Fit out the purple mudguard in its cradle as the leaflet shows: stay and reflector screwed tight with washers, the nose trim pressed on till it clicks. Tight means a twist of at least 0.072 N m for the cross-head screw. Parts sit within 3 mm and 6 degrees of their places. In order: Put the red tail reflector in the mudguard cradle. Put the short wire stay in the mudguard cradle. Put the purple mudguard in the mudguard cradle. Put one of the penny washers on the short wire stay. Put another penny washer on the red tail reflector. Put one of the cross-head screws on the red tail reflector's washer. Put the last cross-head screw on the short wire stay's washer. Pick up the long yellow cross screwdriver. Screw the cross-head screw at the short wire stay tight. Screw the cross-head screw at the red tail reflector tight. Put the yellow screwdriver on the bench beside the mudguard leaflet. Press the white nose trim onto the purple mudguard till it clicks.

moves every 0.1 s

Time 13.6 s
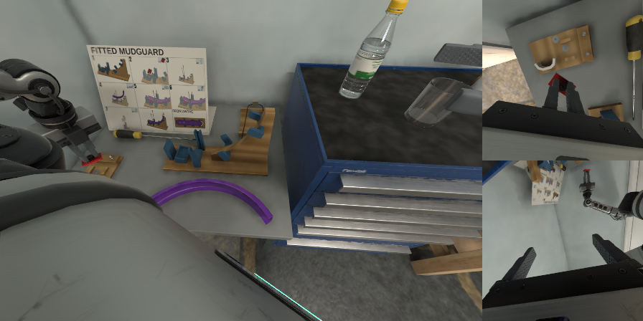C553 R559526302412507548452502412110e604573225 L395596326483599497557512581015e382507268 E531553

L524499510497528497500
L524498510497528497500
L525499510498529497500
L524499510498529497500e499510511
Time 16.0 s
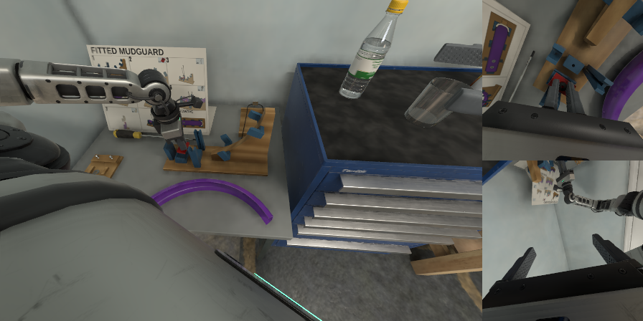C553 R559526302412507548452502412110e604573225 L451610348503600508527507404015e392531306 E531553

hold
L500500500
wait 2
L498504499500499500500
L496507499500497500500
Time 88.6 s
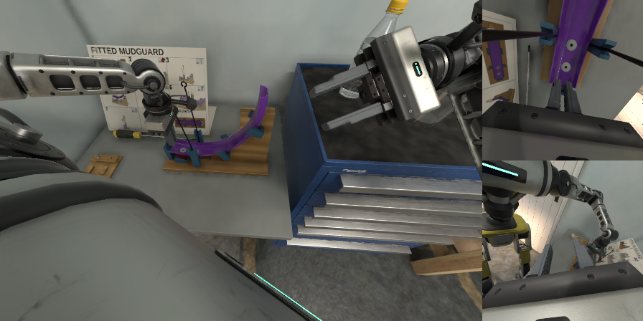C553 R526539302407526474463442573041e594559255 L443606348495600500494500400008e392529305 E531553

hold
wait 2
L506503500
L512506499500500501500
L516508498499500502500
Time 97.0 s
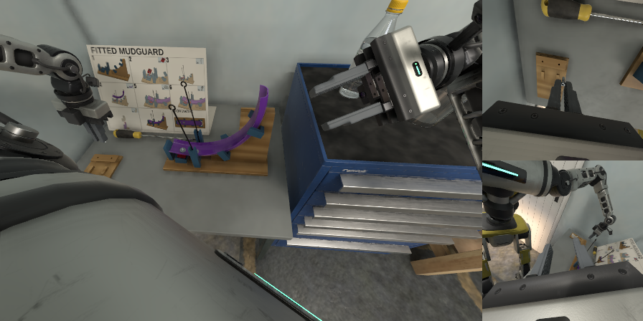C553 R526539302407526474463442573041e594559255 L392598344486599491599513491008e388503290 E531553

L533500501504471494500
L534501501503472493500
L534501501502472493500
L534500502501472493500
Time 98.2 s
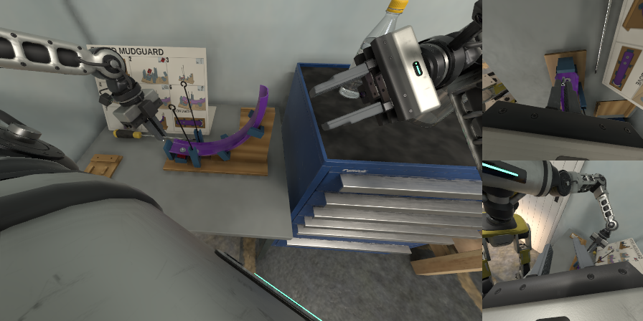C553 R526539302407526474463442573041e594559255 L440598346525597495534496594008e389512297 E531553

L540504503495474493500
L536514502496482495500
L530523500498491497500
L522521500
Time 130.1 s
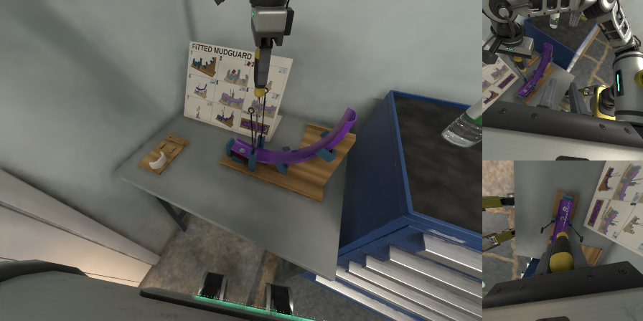C551 R510549349500600500497500600030e553495291 L478504312578563493495494400025e386489266 E509551

hold
R499499500500494500500
R500495500500485500500
R500494500500469501500
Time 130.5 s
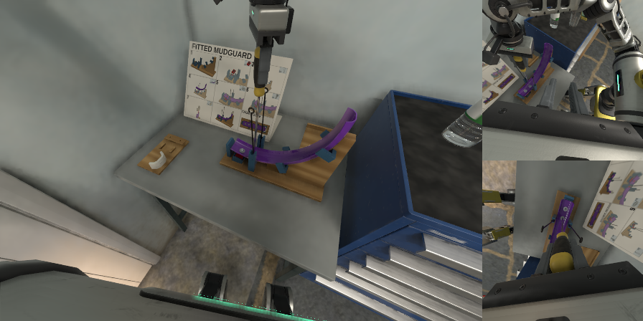C551 R510548349500600500486500599030e553495291 L478504312578563493495494400025e386489266 E509551

R500497500500453501500
R500500501500446500500
R500500501501444500500e502501501
R500500500501444500500
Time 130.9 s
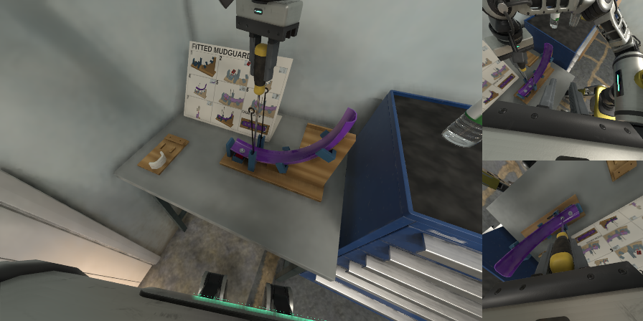C551 R510548349500600500421500561030e554497292 L478504312578563493495494400025e386489266 E509551

R499499500500444500500
R499500500500444500500
R499500500500444500500
R500500500500444500500
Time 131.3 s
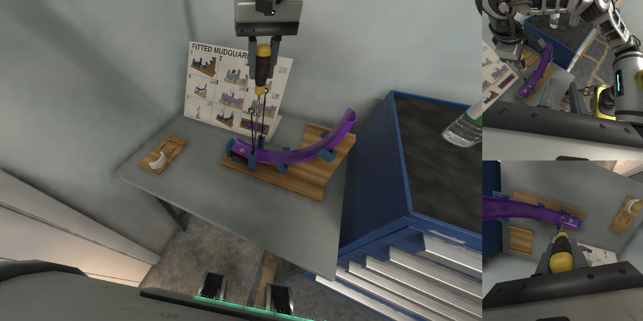C551 R510548349500600500402500480030e555499293 L478504312578563493495494400025e386489266 E509551

R500500500500444500500
R500500500501444500500
R499500500500444500500
R500500499500444500500
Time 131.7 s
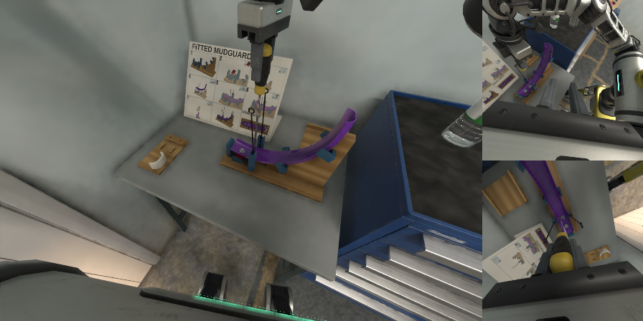C551 R510548349500600500450500413030e556502294 L478504312578563493495494400025e386489266 E509551

R500500499500444500500
R500500499500444500500
R500500500500444500500
R500500500500445500500
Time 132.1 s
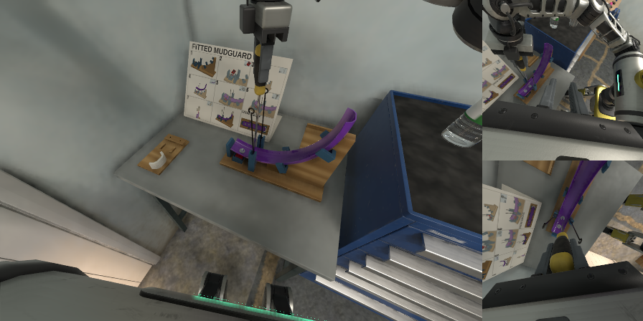C551 R510548349500600500533500406030e557504295 L478504312578563493495494400025e386489266 E509551

R500500499500445500500
R500500499500444500500e501500500
R501499500500444500500
R501499500500444500500
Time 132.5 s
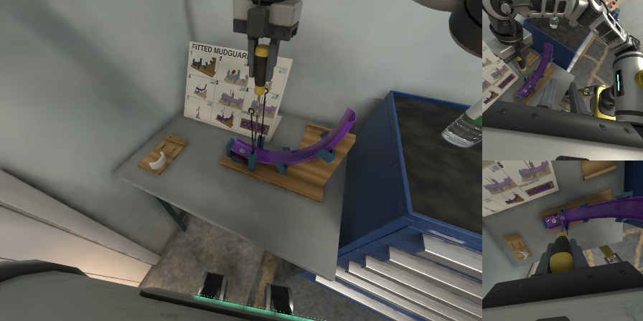C551 R510548349500600500593500462030e557505295 L478504312578563493495494400025e386489266 E509551

R500500500500448500500
R500500500500468500500
R500500500500489500500
R500500500500498500500
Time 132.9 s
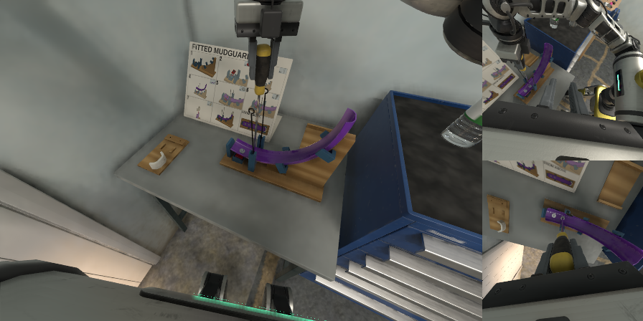C551 R510548349500600500599500511030e557506296 L478504312578563493495494400025e386489266 E509551

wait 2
R500500500
R501501500
R501503500
R501505500
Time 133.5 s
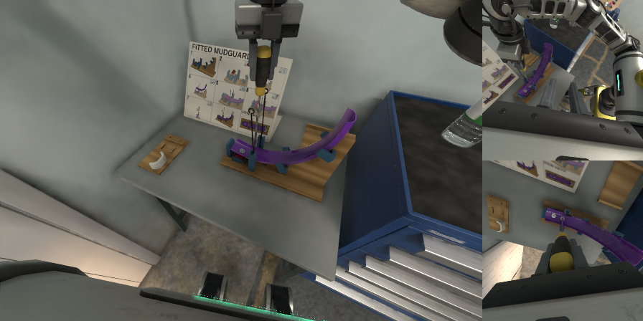C551 R510549349500600500599500511030e558506296 L478504312578563493495494400025e386489266 E509551

R500505500
R500505500500504500500
R500504500500524500500
R499504501500546500500
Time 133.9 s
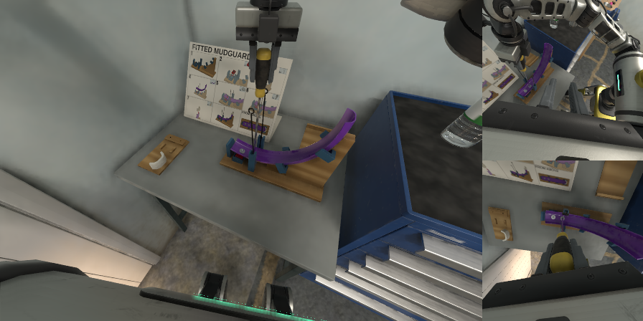C551 R510549349499600500599501486030e558507296 L478504312578563493495494400025e386489266 E509551

R499504501500556500500
R499504501500557500500
R500504501500557500500
R500504501500558500500e499495498
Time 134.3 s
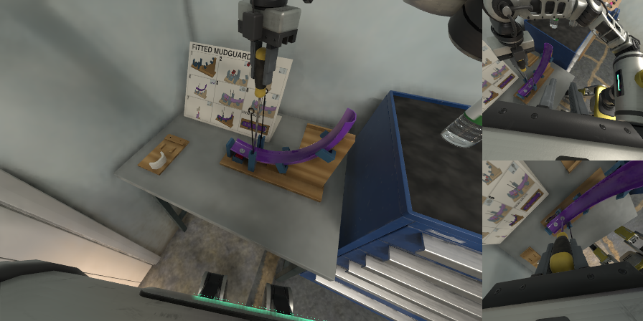C551 R510549349499600500554500416030e558505296 L478504312578563493495494400025e386489266 E509551

R499504501500558500500e498494498
R499504501500558499500
R499504501500558499500
R500504501500558500500
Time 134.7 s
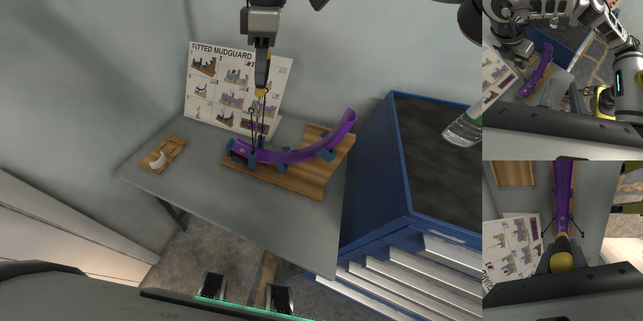C551 R510549349500600500470500405030e557503295 L478503312578563493495494400025e386489266 E509551

R501504501500558500500
R501504501500558500500
R500504501500558500500
R500504501500558500500
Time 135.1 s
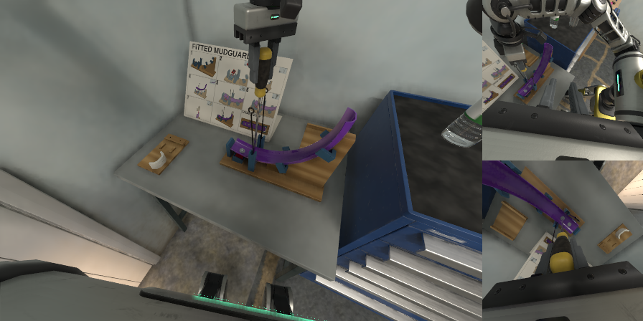C551 R510549349500600500408500462030e556501294 L478504312578563493495494400025e386489266 E509551

R500504501500558500500
R500504501500558500500e497493497
R500504500500558500500
R500504500500558500500
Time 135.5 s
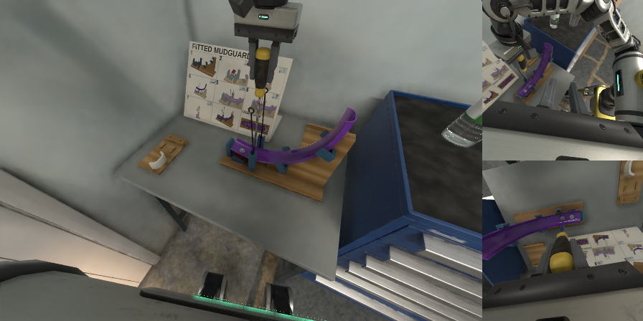C551 R510549349500600500411500546030e555498293 L478503312578563493495494400025e386489266 E509551

R500504500500557500500
R499504501500557500500
R499504500500558500500
R499504500500554500500
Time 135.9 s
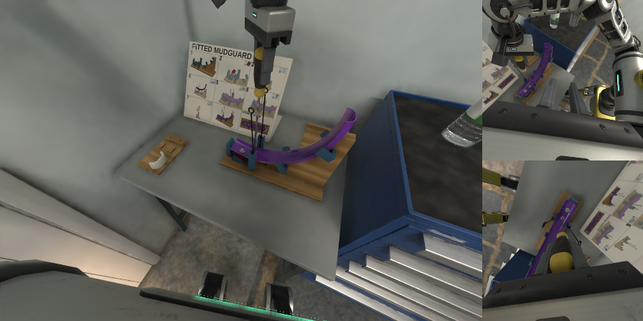C551 R510549349500600500477500597030e554496292 L478503312578563493495494400025e386489266 E509551

R500504501500534500500
R500504501
R500504501500502500500
hold
R499503500500499500500
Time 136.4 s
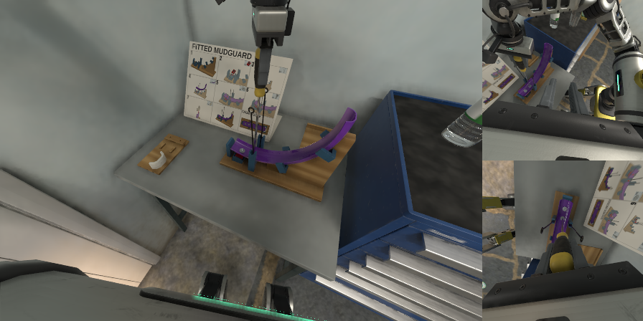C551 R510549349500600500497500600030e553495291 L478503312578563493495494400025e386489266 E509551

R499499500500494500500
R499495500500486500500
R500494500500469500500
R500497500501452500500
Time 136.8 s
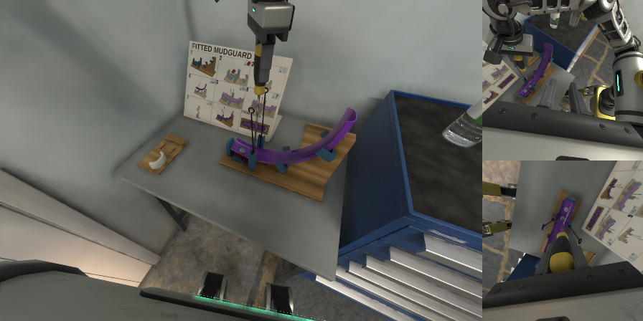C551 R510548349500600500472500596030e554495291 L478503312578563493495494400025e386489266 E509551

R500500501500445500500
R499500501500444500500e501503502
R499500500500444500500
R500500500500444500500
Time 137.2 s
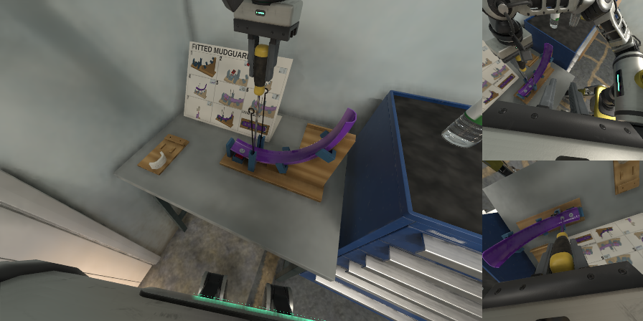C551 R510548349500600500410500543030e554498292 L478504312578563493495494400025e386489266 E509551

R500500500500444500500
R500499500500445500500
R499500500500444500500
R499500500500444500500
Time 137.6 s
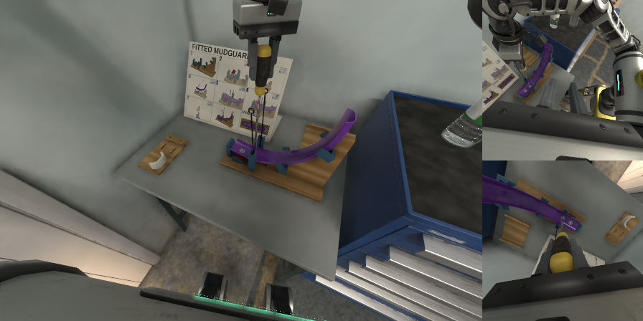C551 R510548349500600500408500460030e555500294 L478504312578563493495494400025e386489266 E509551

R500500500500444500500
R500500499500444500500
R500500499500444500500
R500500500500444500500
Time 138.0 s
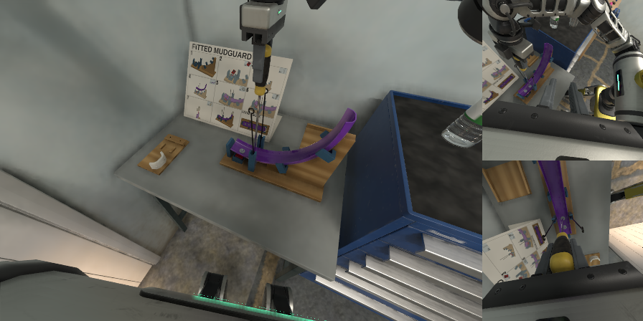C551 R510548349500600500470500405030e556502295 L478504312578563493495494400025e386489266 E509551

R500500500500444500500
R500500499500444500500
R500500499500444500500e501501500
R500500500500444500500
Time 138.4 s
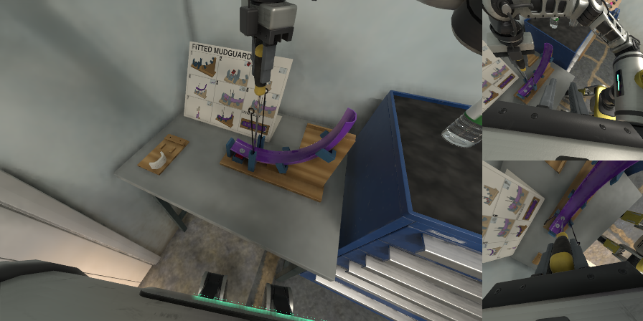C551 R510548349500600500552500415030e557504295 L478504312578563493495494400025e386489266 E509551

R500499500500444500500
R500500499500444500500
R501500500500445500500
R501500500500448500500
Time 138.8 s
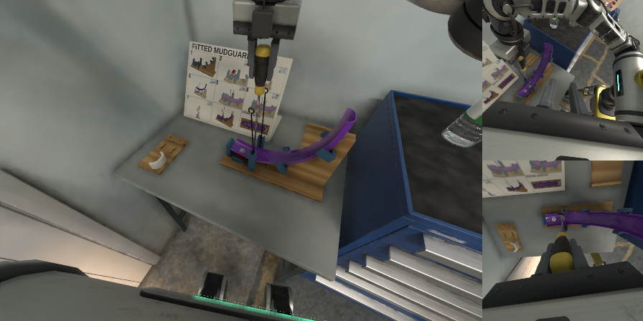C551 R510548349500600500598501483030e558505296 L478504312578563493495494400025e386489266 E509551

R500499500500468500500
R500500500500489499500
hold
R499500500500500500500
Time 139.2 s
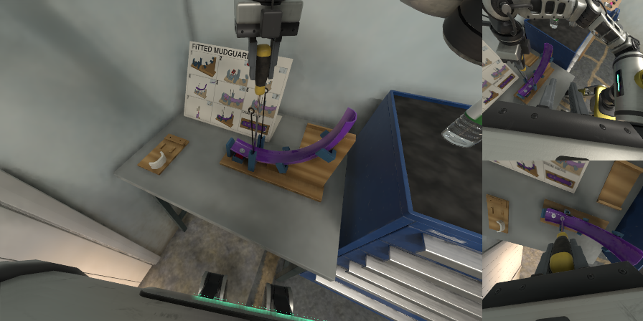C551 R510548349500600500599500512030e557506296 L478504312578563493495494400025e386489266 E509551

hold
R500500499
R500501499
R500503499
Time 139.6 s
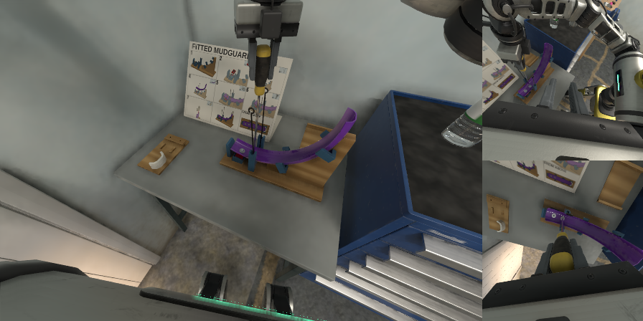C551 R510548348500600500599500511030e557506296 L478504312578563493495494400025e386489266 E509551

R500505499
R500505500
R499505500500504500500
R499504500500524500500
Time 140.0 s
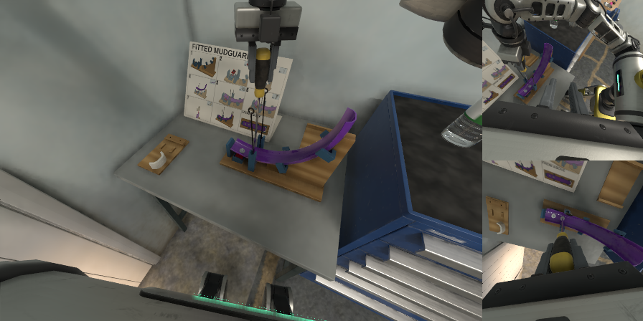C551 R510549348500600500600500504030e558507296 L478504312578563493495494400025e386489266 E509551

R499504501500545500500
R499504501500555501500
R500504501500558501500e500494499
R499504501500558500500
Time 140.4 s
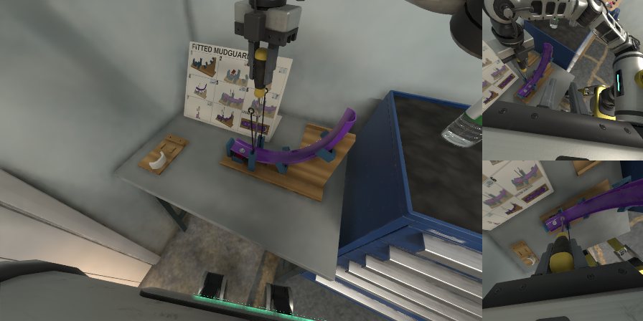C551 R510549349500600500571500429030e558505296 L478504312578563493495494400025e386489266 E509551

R499504501500558500500
R499504501500558500500
R500504501500558501500
R500504501500558501500
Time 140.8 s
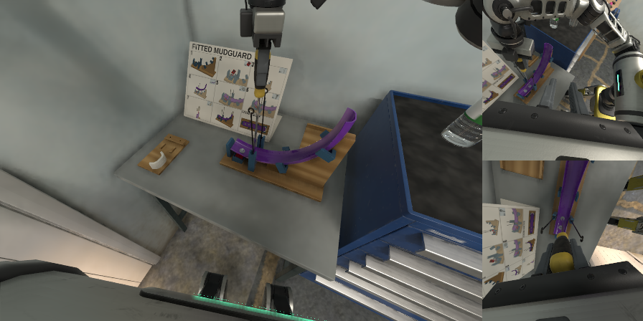C551 R510549349500600500492500400030e557503295 L478504312578563493495494400025e386489266 E509551

R500504501500558500500
R500504501500558500500
R500504501500558500500
R500504501500558501500
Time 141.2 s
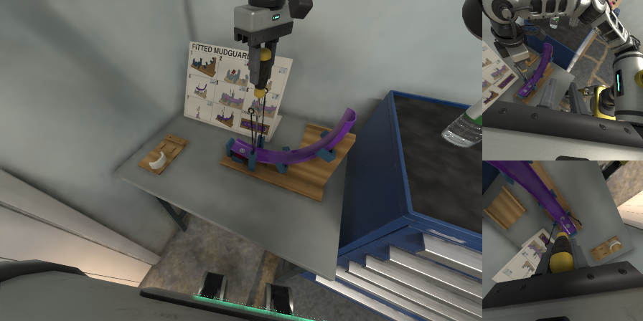C551 R510549349500600500418500443030e556502294 L478504312578563493495494400025e386489266 E509551

R500504501500558500500
R500504501500558500500e498493497
R500504500500558500500e498492497
R500504500500558500500e498494497
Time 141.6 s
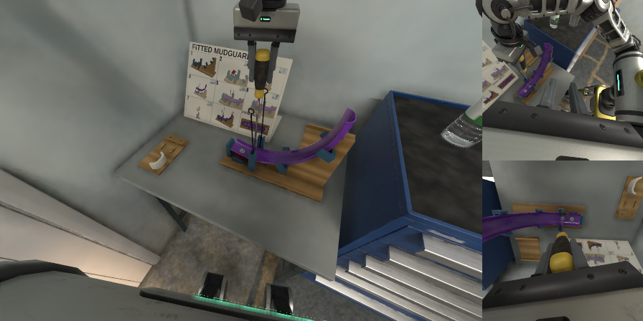C551 R510550349500600500403500526030e555499293 L478504312578563493495494400025e386489266 E509551

R500504500500558500500
R500504500500558500500
R500504500500557500500
R500504500500557501500
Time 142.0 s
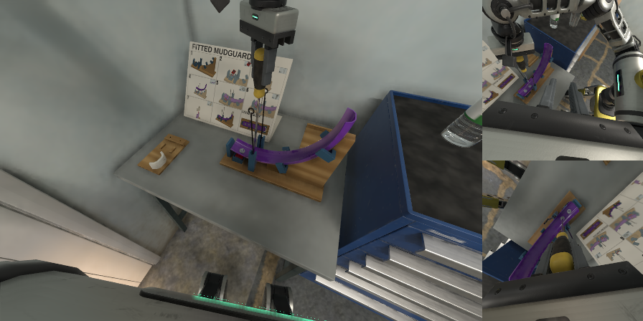C551 R510550349500600500457500590030e554496292 L478504312578563493495494400025e386489266 E509551

R500504501500554501500
R500504501500534500500
R499504501500512500500
hold
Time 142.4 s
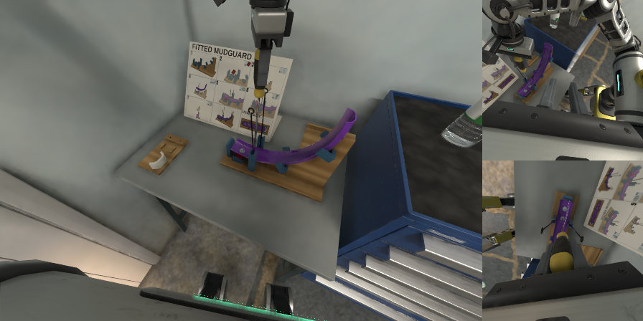C551 R510550349500600500497500600030e553495291 L478504312578563493495494400025e386489266 E509551

hold
R500499501500494500500
R500495501500485500500
R500494501500469500500
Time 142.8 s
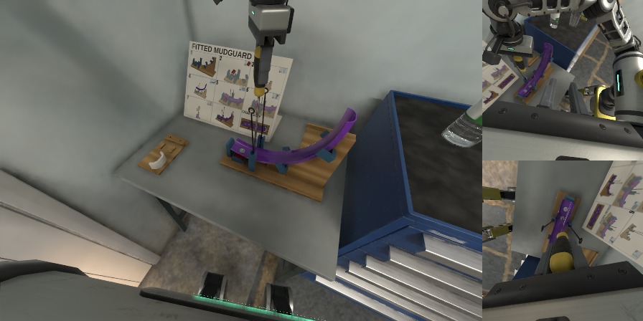C551 R510548349500600500480500598030e553495291 L478504312578563493495494400025e386489266 E509551

R500497500500453500500
R500500500500446500500
R500500501500444500500
R500500500500444500500
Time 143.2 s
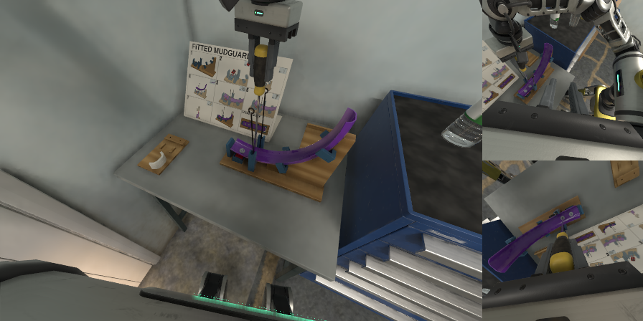C551 R510548349500600500415501552030e554498293 L478504312578563493495494400025e386489266 E509551

R500500500500444500500
R499499500500444501500e502502501
R499500500500444501500
R500500500500444500500
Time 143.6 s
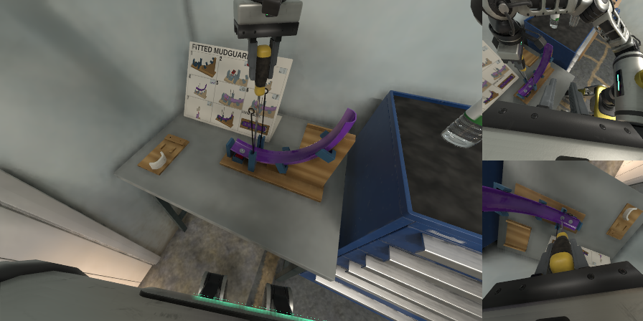C551 R510548349500600500405500470030e555499293 L478504312578563493495494400025e386489266 E509551

R500500500500444500500
R499500500500444500500
R499500499501444500500
R500500499501444500500
